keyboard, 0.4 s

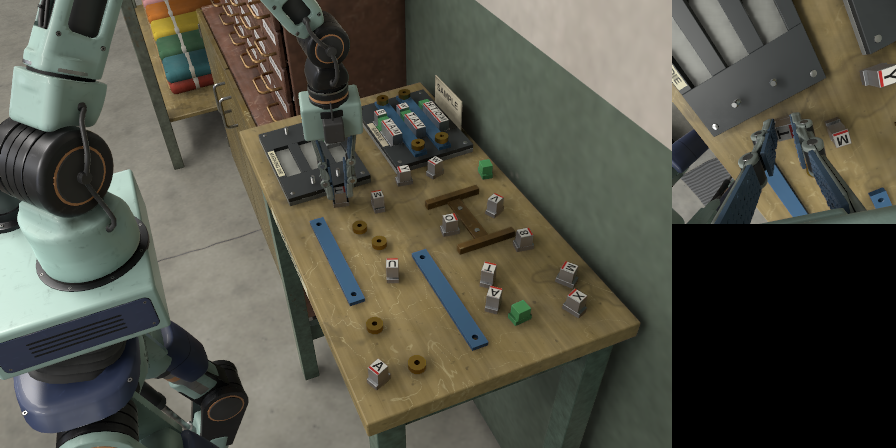R -61 723 881, 0 100 0, 99 0 11, 20. Base. Camera 1622, -6 68 73, 100 9 0

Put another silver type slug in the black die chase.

> r20 x5
